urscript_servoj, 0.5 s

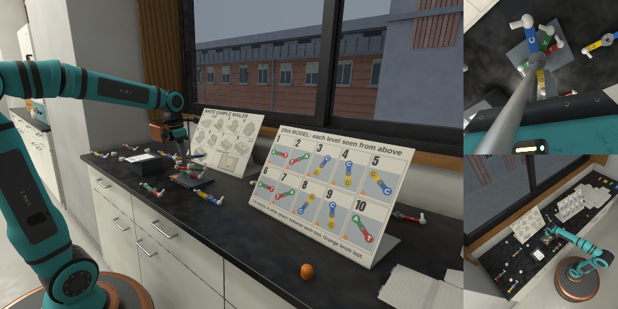R joints -12 -15 119 -4 67 -157, 521 82 922, 17 -3 -98, -18 -98 0, 15. Base. Camera 57 -864 1231, 58 76 -28, 80 -60 -1
servoj([-0.2078, -0.2692, 2.0728, -0.0704, 1.1752, -2.7344])
rq_move(220)
set_base([0.000, 0.000, 0.0000])

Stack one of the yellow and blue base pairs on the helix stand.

servoj([-0.2069, -0.2608, 2.1161, -0.0720, 1.1235, -2.7316])
rq_move(234)
